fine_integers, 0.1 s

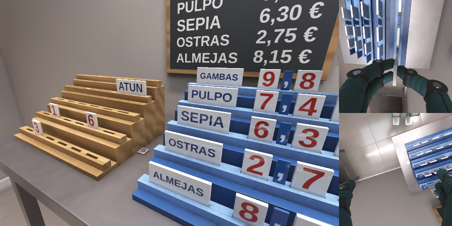R 422 -121 417, 0 0 -100, 0 100 0, 126, tips 0 -75 146, 12 74 147, -12 74 147. L 572 54 255, -6 -2 -100, 96 27 -7, 0, tips 0 8 144, 12 -7 146, -12 -7 146. Base. Head 45 19. Camera 174 66 223, 67 67 -32, 71 -71 0
42205,-12118,41678,15,-31409,-50,12610,0,-7489,14558,1152,7364,14674,-1151,7364,14674,57243,5385,25462,-18780,-24676,803,0,0,844,14393,1151,-712,14590,-1152,-705,14566,0,0,0,7840,3244

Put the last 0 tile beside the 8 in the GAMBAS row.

42204,-12132,41680,10,-31408,-52,12610,0,-7487,14560,1152,7360,14675,-1151,7360,14675,57153,5449,22764,-18709,-24582,1049,41,0,-1892,12629,1152,1573,13314,-1152,1456,13326,-3,4,0,7834,3243
